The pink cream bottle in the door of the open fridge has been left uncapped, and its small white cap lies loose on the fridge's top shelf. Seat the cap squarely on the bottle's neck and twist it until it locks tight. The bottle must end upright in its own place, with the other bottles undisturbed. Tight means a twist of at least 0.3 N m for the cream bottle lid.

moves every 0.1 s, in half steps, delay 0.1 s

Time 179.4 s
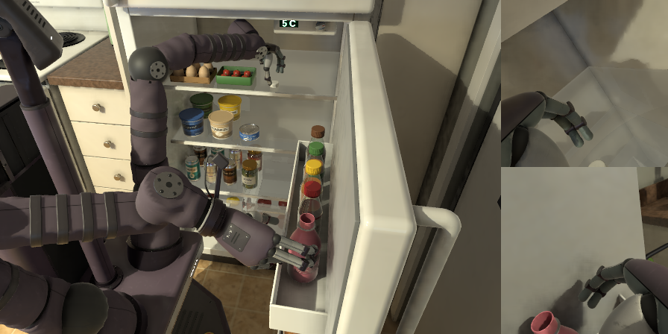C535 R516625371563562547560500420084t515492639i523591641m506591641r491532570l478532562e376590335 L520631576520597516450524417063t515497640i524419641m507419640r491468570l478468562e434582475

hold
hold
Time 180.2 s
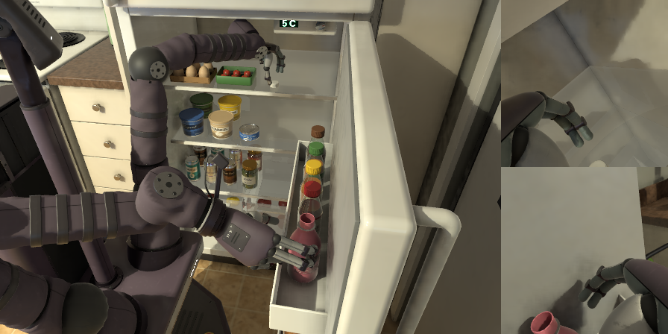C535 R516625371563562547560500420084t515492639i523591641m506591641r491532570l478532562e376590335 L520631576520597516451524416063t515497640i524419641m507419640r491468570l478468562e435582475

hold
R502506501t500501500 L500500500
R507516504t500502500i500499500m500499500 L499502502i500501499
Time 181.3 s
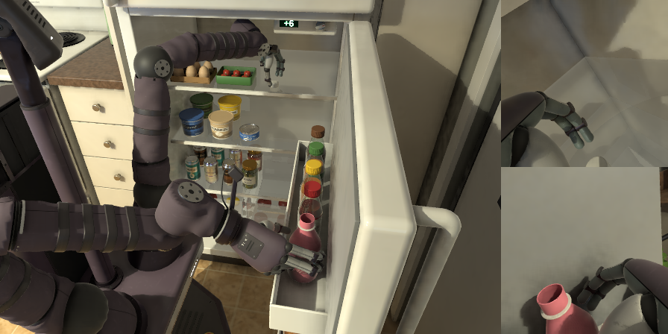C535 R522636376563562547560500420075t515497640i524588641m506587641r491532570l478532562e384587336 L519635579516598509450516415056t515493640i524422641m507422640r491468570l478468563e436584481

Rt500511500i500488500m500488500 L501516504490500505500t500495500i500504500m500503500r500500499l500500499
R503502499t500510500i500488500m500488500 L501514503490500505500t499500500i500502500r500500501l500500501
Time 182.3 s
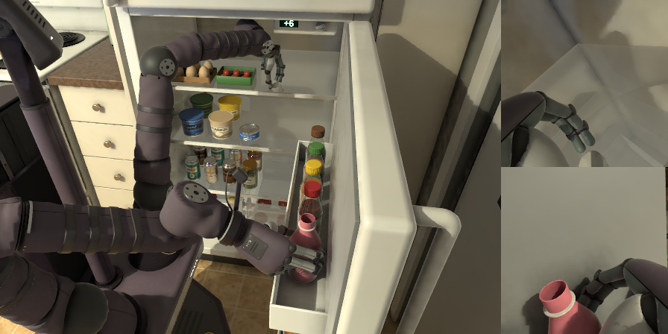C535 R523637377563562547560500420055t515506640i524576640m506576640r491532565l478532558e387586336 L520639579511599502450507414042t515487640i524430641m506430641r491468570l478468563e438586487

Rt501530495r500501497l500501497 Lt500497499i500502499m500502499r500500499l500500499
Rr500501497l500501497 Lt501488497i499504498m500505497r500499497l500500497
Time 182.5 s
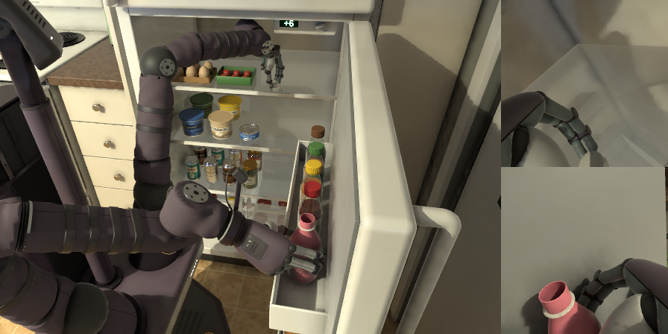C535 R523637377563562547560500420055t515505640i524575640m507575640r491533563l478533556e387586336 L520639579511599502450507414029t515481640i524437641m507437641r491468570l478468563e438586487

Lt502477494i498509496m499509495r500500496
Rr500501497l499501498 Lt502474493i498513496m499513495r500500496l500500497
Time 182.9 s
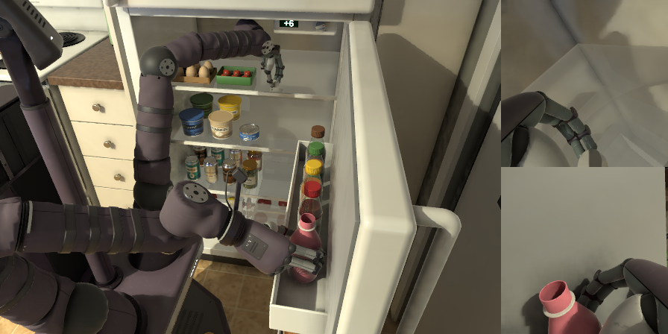C535 R523637377563562547560500420055t516506640i524576641m507576641r491534559l477534553e387586336 L520639579511599502450507414025t516477639i523437640m506437639r491468566l478468559e438586487

Rm499484495r500502499l500501499 Lt501475493r500499497l500499497
Lt501476494i499513496m500512496r500499497l500499497
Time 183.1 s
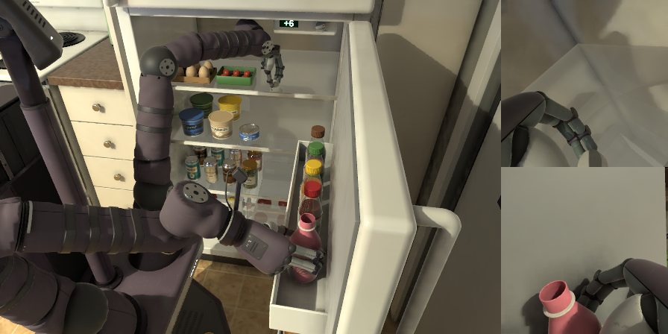C535 R523637377563562547560500420055t516506640i524576641m507576641r491535558l477535553e387586336 L520639579511599502450507414025t515478639i523438640m506437640r491467563l478467557e438586487

Lt501478494i499511497m500511496r500499497l500499497
Lt501480495i499510497m500510496r500499497l500499497
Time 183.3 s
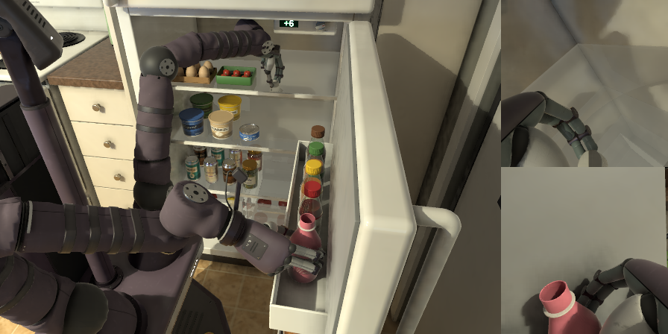C535 R523637377563562547560500420055t515506640i524576641m506576641r491536557l477535552e387586336 L520639579511599502450507414025t515478639i524438640m506437640r491466561l478467555e438586487

R498498499 Lt501482496i498509498m500509497
R496496499 Lt501484496i498508497m500508497r500498498l500499498
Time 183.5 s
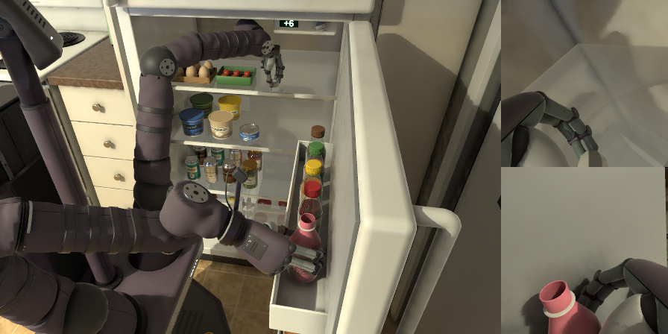C535 R523637377563562547560500420055t515506640i524576641m506576641r491537557l477535552e387586336 L520639579511599502450507414025t515478639i524438640m506437640r491466559l478466553e438586487

R492496499 L499494497t501486497i498507498l499499499
R487494502 L497488495503500499500t502487498m500507498l499499499
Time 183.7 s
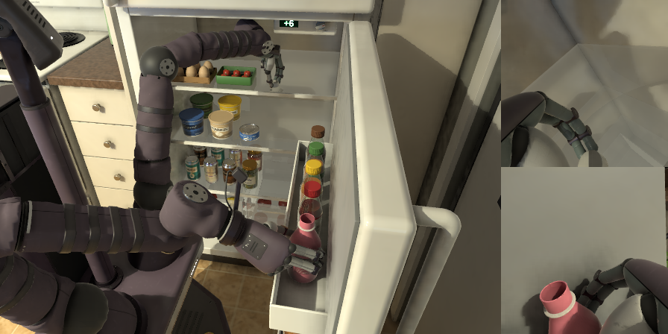C535 R523637377563562547560500420055t515506640i523576641m506576641r491537557l477535552e387586336 L520639579511599502450507414026t515478639i524438640m506437640r491464558l478465552e438586487

R482496503 L496478482508500494500i499506498
R483498501 L496472469516500490500t501487497m500506498
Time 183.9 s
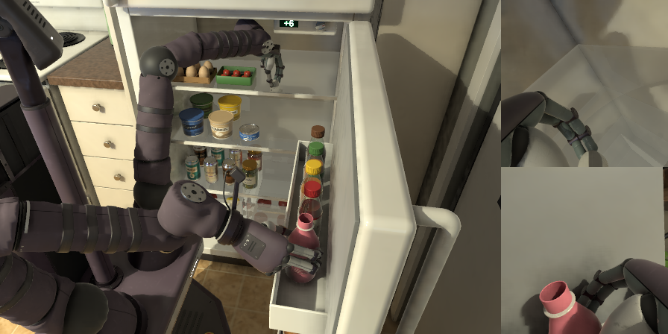C535 R522637377563562547560500420055t515506640i523576641m506576641r491537557l477535552e386586336 L520638579511599502450508414026t515479640i523438640m506437640r491464558l477465552e438586487

R488502498 L495472465519500487500
R494504498 L496478469518500489500t501488497
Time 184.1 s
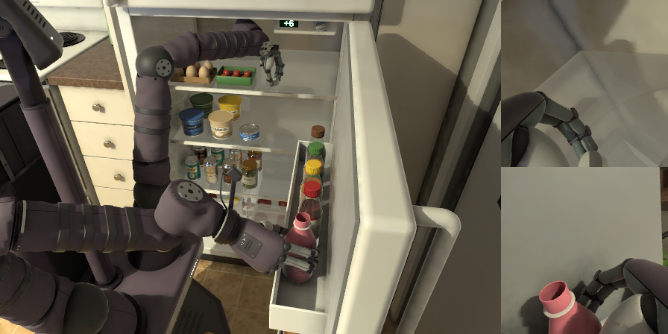C535 R520637377563562547560500420055t515506640i523576641m506576641r491537557l477535552e384587336 L519636577514599507450514415026t515479640i523438640m506437640r491464558l477465552e436584483

L496488480
Lt501487497
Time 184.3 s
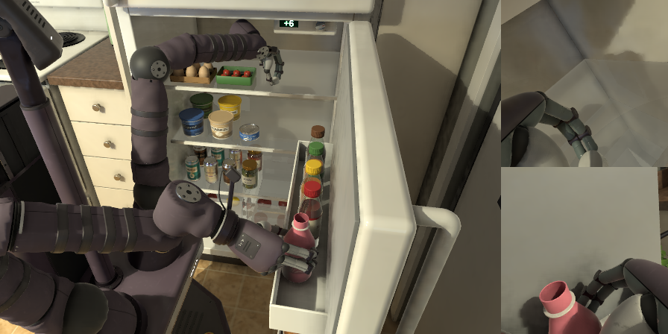C535 R520637377563562547560500420055t515506640i523576641m506576641r491537557l477535552e384587336 L519634575517598513450520415026t515479639i523438640m506437640r491464558l477465552e435583477

Lt501485497i499507498m500507497
hold
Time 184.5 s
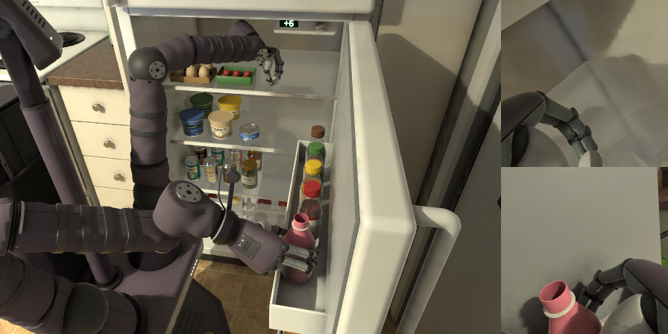C535 R520637377563562547560500420055t515506640i523576641m506576641r491537557l477535552e384587336 L519634574518597514451521416026t515479639i524438640m506437640r491464558l477465552e434582475

hold
L499496489
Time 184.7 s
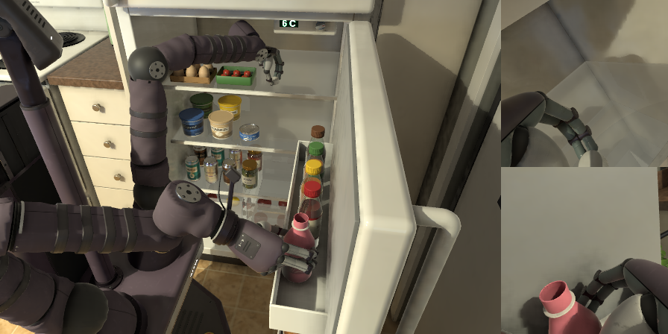C535 R520637377563562547560500420055t515506640i523576641m506576641r491537557l477535552e384587336 L519634574518597514451521416026t515479639i524438640m507437640r491464558l477465552e434582475

L498496474
L499494447e495490452
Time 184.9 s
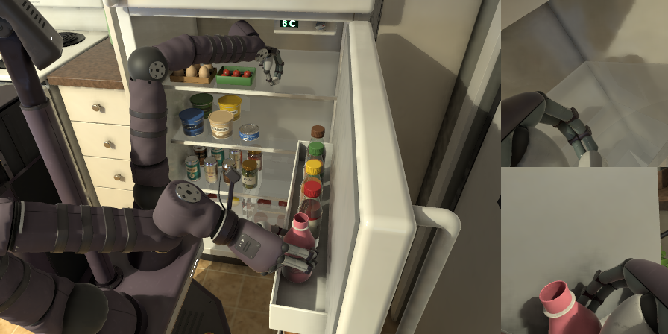C535 R520637377563562547560500420055t515506640i523576641m506576641r491537557l477535552e384587336 L519634573518597514451521416026t515479639i524438640m507437640r491464558l477465552e434582475

L499492422
L499492394
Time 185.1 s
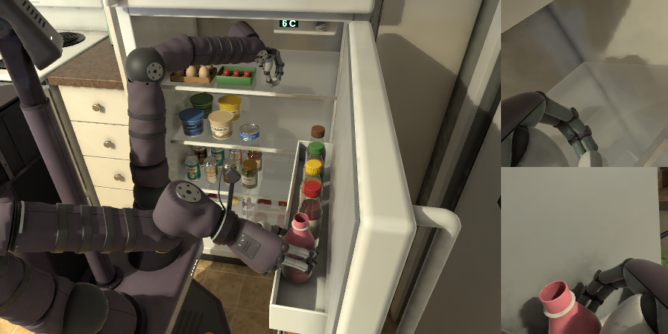C535 R520637377563562547560500420055t515506640i523576641m506576641r491537557l477535552e384587336 L519634568518597514450521416026t515479639i524438640m507437640r491464558l477465552e434581472

L497492375
L499490365
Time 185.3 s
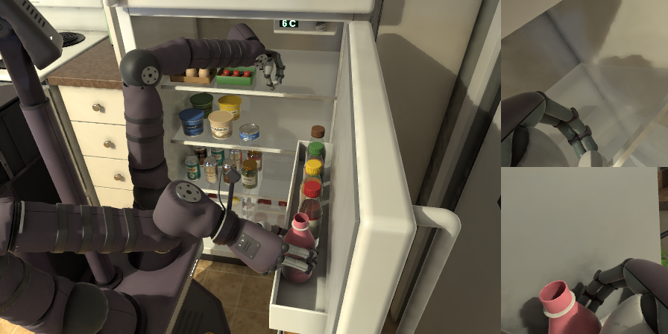C535 R520637377563562547560500420055t515506640i523576641m506576641r491537557l477535552e384586336 L519633559518597514451521416026t515479639i524438640m507437640r491464558l477465552e433580465

L497488364
L499484365499502502500
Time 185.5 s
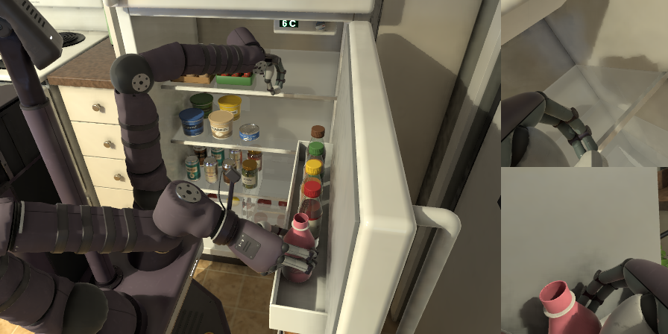C535 R520637377563562547560500420055t515506640i524576641m506576641r491537557l477535552e384586336 L519632548518597514451521416026t515479639i524438640m507437640r491464558l477465552e430580456

L500480367497504501500
L504470368497510503500
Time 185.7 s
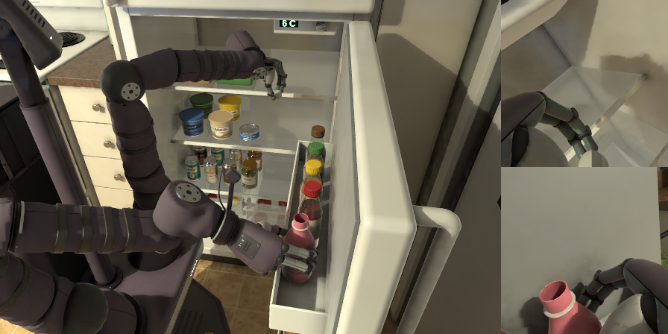C535 R520637377563562547560500420055t515506640i524576641m506576641r491537557l477535552e384587336 L519631536518597514450522416026t515479639i524438640m507437640r491464558l477465552e427580447

L507462372497514503500
L510454375498518506500
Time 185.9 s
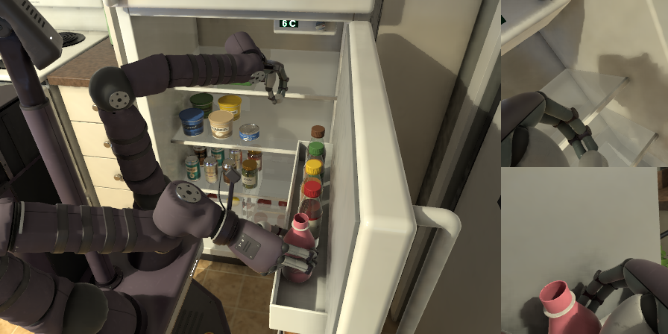C535 R520637377563562547560500420055t515506640i524576641m506576641r491537557l477535552e384587336 L519628525518598513448521417026t515479639i524438640m507437640r491464558l477465552e423581440

L510450375497518508500
L510446375496520507500e463508484
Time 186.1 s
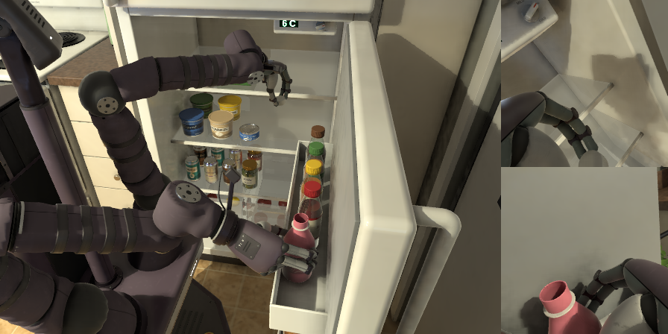C535 R520637377563562547560500420055t515506640i524576641m506576641r491537557l477535552e384587336 L520625513517598512443520420026t515479639i524438640m507437640r491464558l477465552e418582437

L510446375496520507500e468508489
L512446375496520505500
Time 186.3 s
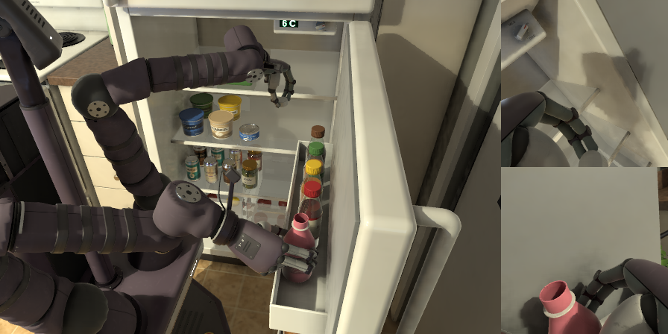C535 R520637377563562547560500420055t515506640i524576641m506576641r491537557l477535552e384586336 L521620503516598510438518423026t515479639i524438640m507437640r491464558l477465552e415583435

L512448375496520505500
L508456374496520505500
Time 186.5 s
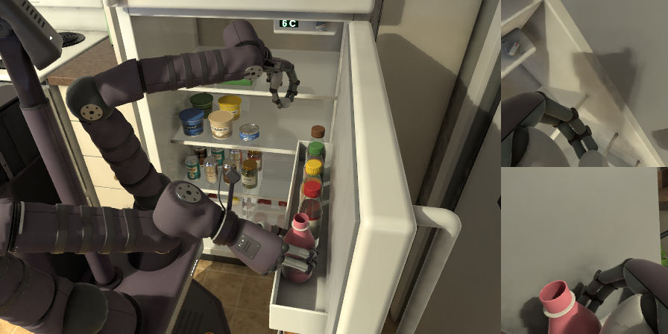C535 R520637377563562547560500420055t515506640i524576641m506576641r491537557l477535552e384587336 L522616492515599508434516427026t515479639i524438640m507437640r491464558l477465552e412584434

L504464373496518507500
L501476370498516506500e481504500
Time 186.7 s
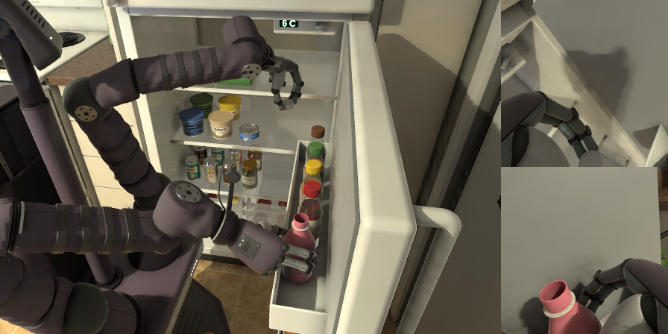C535 R520637377563562547560500420055t515506640i524576641m506576641r491537557l477535552e384587336 L523612481514599507429515431026t515479639i524438640m507437640r491464558l477465552e410584434

L498484367498514506500e481502506
L494490365498514506500
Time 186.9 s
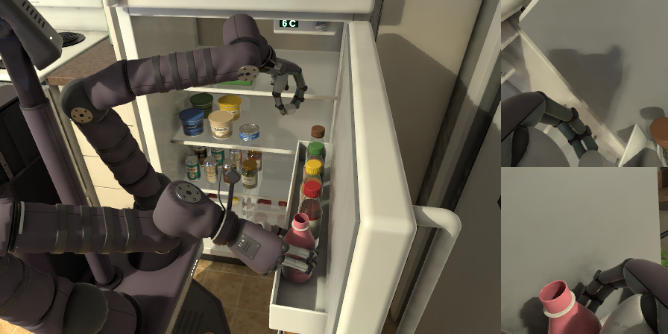C535 R520637377563562547560500420055t515506640i524576641m506576641r491537557l477535552e384587336 L523610469512599506426513434026t515479639i524438640m507437640r491464558l477465552e409585434

L494494365496514505500e489500507
L494496365496514505500e496500501
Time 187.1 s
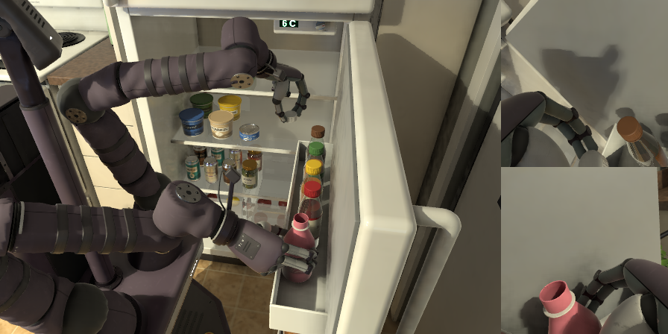C535 R520637377563562547560500420055t515506640i524576641m506576641r491537557l477535552e384587336 L522609457511599505423512437026t515479639i524438640m507437640r491464558l477465552e407585434

L494496365497514503500e503500499
L494496365497514503500e509498497
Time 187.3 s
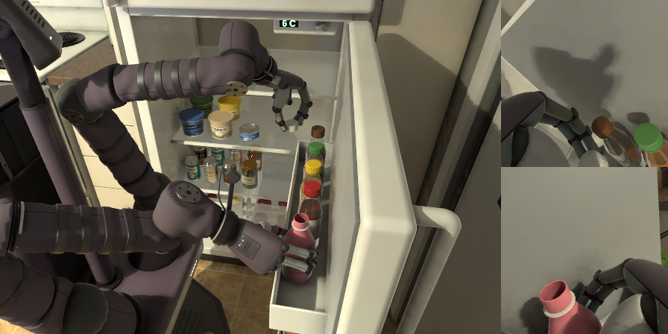C535 R520637377563562547560500420055t515506640i524576641m506576641r491537557l477535552e384587336 L522609446510599504421510440026t515479639i524438640m507437640r491464558l477465552e406585434

L494496365497514503500e516500490
L494496365496512505500e524498491
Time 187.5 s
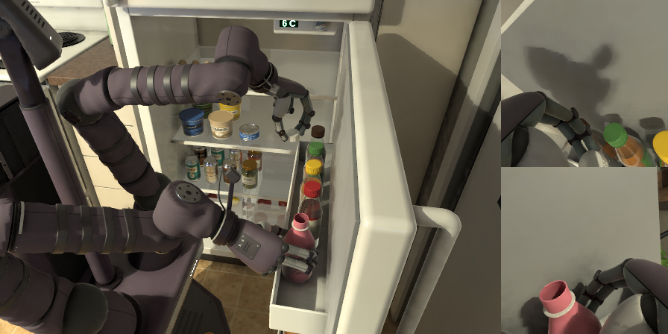C535 R520637377563562547560500420055t515506640i524576641m506576641r491537557l477535552e384587336 L522609434509600503418509443026t515479639i524438640m507437640r491464558l477465552e407585434

L494496365496512505500e529500482
L495498368496512505500e531500477
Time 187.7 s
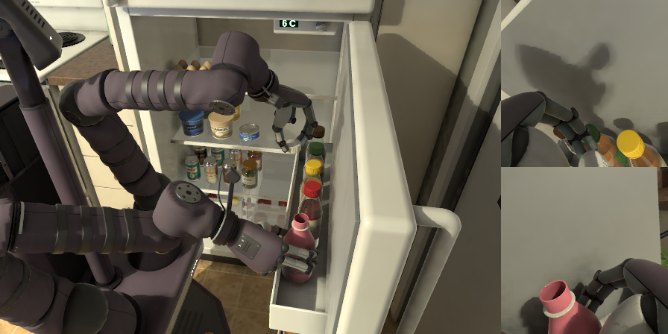C535 R520637377563562547560500420055t515506640i524576641m506576641r491537557l477535552e384587336 L521608422508600502416508446026t515479639i524438640m507437640r491464558l477465552e408585433

L495500370497510503500e533504469
L498504373497508503500e537506466
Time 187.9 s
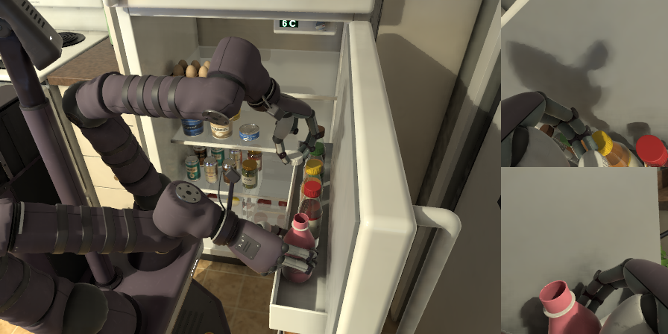C535 R520637377563562547560500420055t515506640i524576641m506576641r491537557l477535552e384587336 L521608410507600501414506449026t515479639i524438640m507437640r491464558l477465552e411585431

L499508375497506501500e538512456
L501512382e535518444
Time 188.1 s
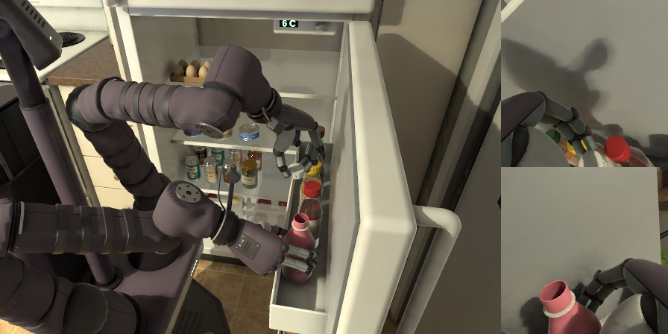C535 R520637377563562547560500420055t515506640i524576641m506576641r491537557l477535552e384587336 L520609399506600500413505451026t515479639i524438640m507437640r491464558l477465552e414586428

L501516391e531522439
L502518412
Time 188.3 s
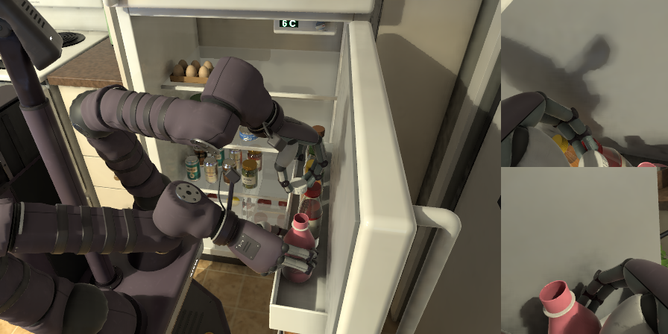C535 R520637377563562547560500420055t515506640i524576641m506576641r491537557l477535552e384587336 L521610389506600500412505452026t515479639i524438640m507437640r491464558l477465552e418587423

L502520435
L502516463
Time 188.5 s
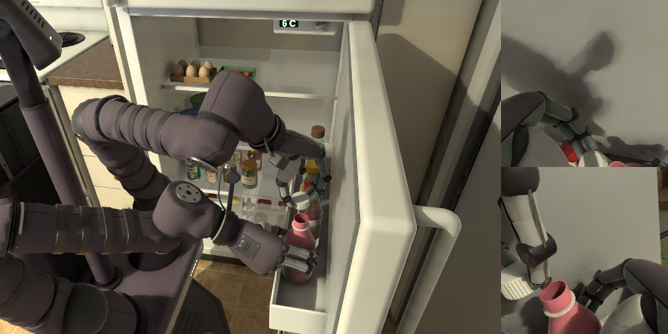C535 R520637377563562547560500420055t515506640i524576641m506576641r491537557l477535552e384586336 L521611381506600500412505452026t515479639i524438640m507437640r491464558l477465552e420589418

L499512483
L499504496
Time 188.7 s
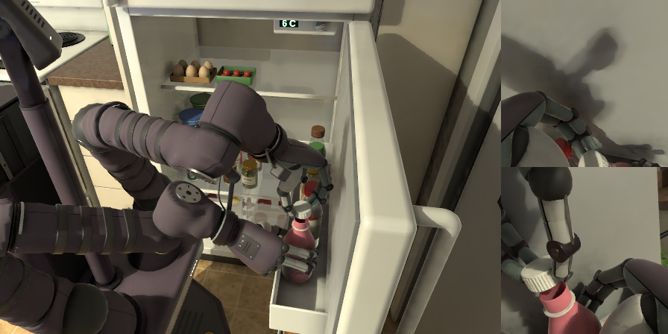C535 R520637377563562547560500420055t516506640i524576641m506576641r491537557l477535552e384586336 L521613377505600500412505452026t515479639i524438640m507437640r491464558l477465552e421590415

hold
Lt502486497i499508497m499506498
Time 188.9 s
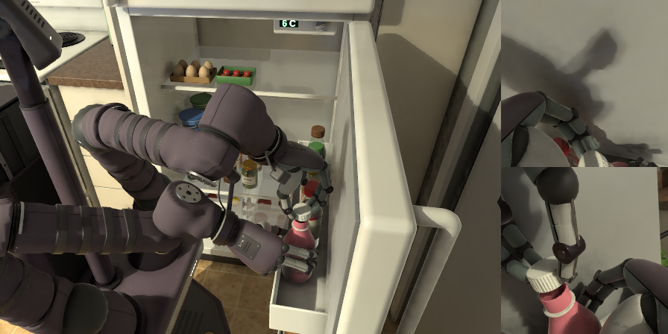C535 R520637377563562547560500420055t515506640i524576641m506576641r491537557l477535552e384586336 L521614377506600500412505452026t515479639i524438640m507437640r491464558l477465552e421591414

hold
hold
